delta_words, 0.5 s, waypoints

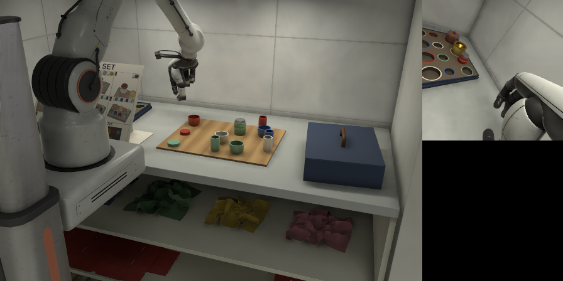R -129 480 1529, -1 100 5, -29 -5 95, 31, tips 23 30 157, 23 103 159, 9 62 105, -14 57 94, -31 56 85. Base. Camera 580, 0 40 92, 100 0 0

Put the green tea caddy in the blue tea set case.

R right 172 down 2 near 107 tipnear 1 close 1t500500500i500500500m500500500r500500500l500500500 B500500500
